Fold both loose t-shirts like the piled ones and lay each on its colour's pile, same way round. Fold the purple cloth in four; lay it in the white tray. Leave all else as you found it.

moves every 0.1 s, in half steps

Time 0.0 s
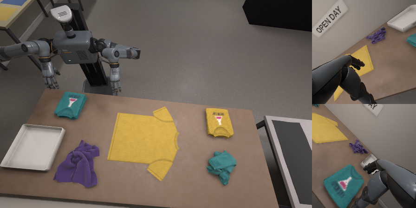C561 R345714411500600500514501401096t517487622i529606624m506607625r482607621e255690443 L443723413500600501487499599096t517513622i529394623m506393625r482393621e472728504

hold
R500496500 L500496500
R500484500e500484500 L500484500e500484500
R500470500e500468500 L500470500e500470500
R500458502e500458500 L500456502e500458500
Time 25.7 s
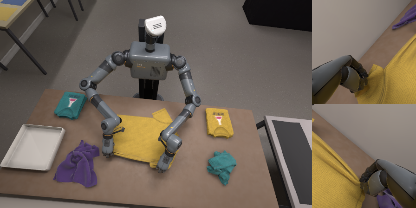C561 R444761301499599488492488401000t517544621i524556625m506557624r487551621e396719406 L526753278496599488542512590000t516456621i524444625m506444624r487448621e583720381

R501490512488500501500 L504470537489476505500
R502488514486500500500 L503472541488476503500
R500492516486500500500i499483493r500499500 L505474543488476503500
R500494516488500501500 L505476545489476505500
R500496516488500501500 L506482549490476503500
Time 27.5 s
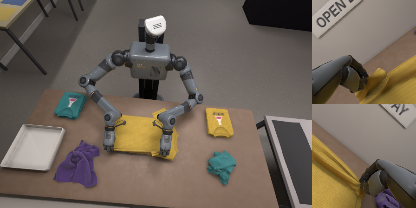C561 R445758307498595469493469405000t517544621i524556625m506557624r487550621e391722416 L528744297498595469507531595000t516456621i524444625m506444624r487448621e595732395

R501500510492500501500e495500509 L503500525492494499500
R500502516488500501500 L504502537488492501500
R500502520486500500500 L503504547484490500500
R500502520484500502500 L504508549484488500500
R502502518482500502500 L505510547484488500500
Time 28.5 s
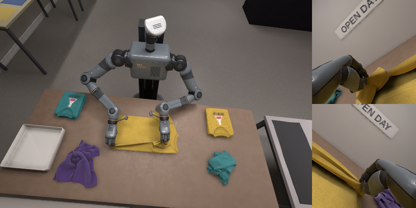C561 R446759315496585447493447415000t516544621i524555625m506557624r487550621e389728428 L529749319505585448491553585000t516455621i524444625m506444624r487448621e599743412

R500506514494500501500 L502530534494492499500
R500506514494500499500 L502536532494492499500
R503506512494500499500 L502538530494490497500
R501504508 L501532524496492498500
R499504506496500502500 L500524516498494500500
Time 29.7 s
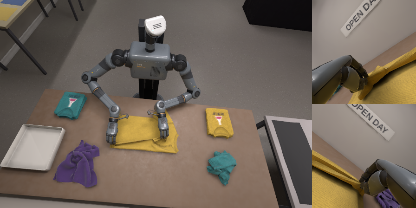C561 R446760318495582443494443418000t516544621i524555625m506557624r487550621e389731432 L530759327510582444485557581000t516455621i524444625m506444624r487448621e598748420

R501514494520500498500 L501516492518500504500
R499518492522500499500e497480473 L501518492524500505500
R499516492522500499500 L499516492522502505500
R498508496 L498508496514502504500
R500502500
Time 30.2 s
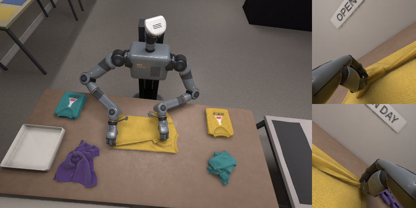C561 R446764317497590457493457410000t516544621i524555625m506557624r487550621e388727427 L530763326507591459484542589000t516455621i524444625m506444624r487448621e596749418

hold
hold
R500498500502500500500t504520491 Lt504481491
R500498500504500498500t503514495i499488495m500495498r500502500 L500500500504500500500t503487495i499512495m500505498r500498500
R500498500506500499500t501501500i500497498m500499499r499506500 L500498500506500501500t501500500i500503498m500500499r500495500e501496490
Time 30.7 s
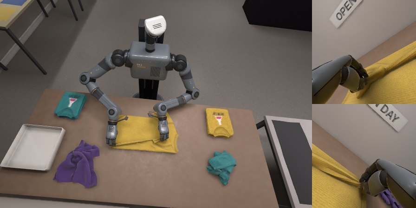C561 R446764317497591459493459409000t516544621i524556625m506557624r487551621e388726427 L530763326507591460484540590000t516456621i524444625m506444624r487447621e596749418

R500496502508500499500t500492502i500502499m500501500r499507500 L500496502506500501500t501509503i500497500m500497501r499493500e501494490
R502496504508500501500t500487502i501507500m500505500r499510500 L500498504508500501500t501514503i501494500m500494501r499493500
R499496506508500501500i500505501m500503501r500504500 L499498506508500501500i500496500m500496501
R499498506508500499500t500490501i501508501m500507501r499507500 L499496508508500501500t500510501i501494500m500494500r499493500
R501496506508500499500t500497500i500502500m500502500r500503500 L499496508508500501500t500502500i500498500m500498500r500497500
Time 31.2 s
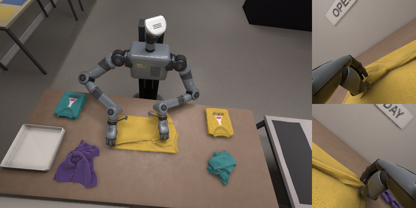C561 R446763319498594466493466406017t517530624i525563625m506563625r486562621e387724425 L530763328506594467483534593017t517470624i525437624m506437625r486437621e596748416

R501496508508500499500t500495500i501506500m500506500r499507500 L499498508508500501500t500505500i501494500m500494500r499493500
R501498510508500499500t500499500i500501500m500502500r500502500 L499498510508500503500t500501500i500498500m500498500r500498500
R501498510508500499500t500494500i501506500m500507500r499506500 L499496512510500503500t500506500i501494500m500494500r499493500
R501498512510500499500t500498500i500501500m500502500r500502500 L499498512512500501500t500502500i500498500m500498500r500498500
R500496514516500500500t500493500i501506500m500506500r499507500 L496498516516500502500t500507500i501493500m500493500r499493500
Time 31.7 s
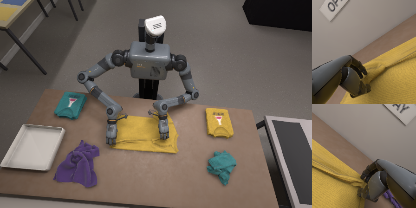C561 R446763322498597475493475404027t516525624i525568625m506569625r485569621e386721424 L529762331505597476483525595027t517475624i526431624m506431625r485431621e595749415

R502496516520500500500t500498500i500502500m500501500r500502500 L496498518518500504500t500502500i500498500m500498500r500499500
R502498516516500500500t500494500i501506500m500506500r499506500 L496496518516500504500t500506500i500495500m500495500r500495500
R501498512512500499500 L496498514512500501500
R499498508r500503500 L499498508m500497500
R500500502
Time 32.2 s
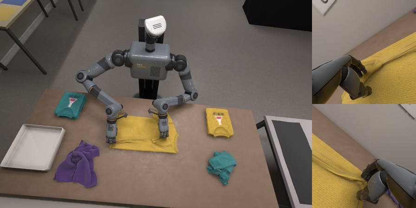C561 R446762325499599486493486401039t516519624i526575625m506575625r485575621e386718423 L528762335503599486482514597039t517481624i526426624m506425625r485425621e593749414

hold
hold
hold
R500500496504500498500 L501500488504502500500
R499498492508502499500t500499500i500501500r500501500 L501498474508504501500t500501500i500499500m500499500r500499500
R499500488512502499500 L502498466514506504500
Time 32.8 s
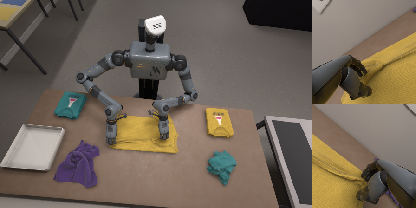C561 R446762324499599490492490401040t516518624i526575625m506575625r485576621e386718421 L529762331502599490484510598040t517482624i526425625m506425625r485425621e592749413

R500502486516500500500t501498500i500501500m500501500r500501500 L502498462516506504500t500502500i500498500m500499500r500498500
R499504488514500498500 L502504470514506504500m500499500
R499508494512500499500t500499500i500501500m500502500r500501500 L500510482510504501500m500499500
R500510500m500501500 L501512494506502501500
R502510504 L500512504
